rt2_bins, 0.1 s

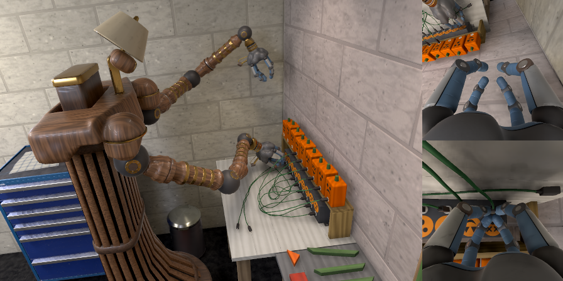R 798 306 47, 78 6 -62, 39 73 56, 7, tips 0 -17 177, 19 2 177, 1 9 173, -11 -2 173. L 771 535 499, 42 -11 -90, -44 84 -31, 34, tips 0 27 179, 27 0 178, 0 -27 179, -27 0 179. Base. Camera 364 -1204 986, 2 90 -44, 99 -7 -10

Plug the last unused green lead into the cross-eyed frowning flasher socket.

0 131 128 127 128 128 128 255 128 129 127 125 128 126 128 126 126 130 128 127 128 128 128 128 128 128 210 128 128 128 128 128 128 128 128 128 128 128 128 128 128 128
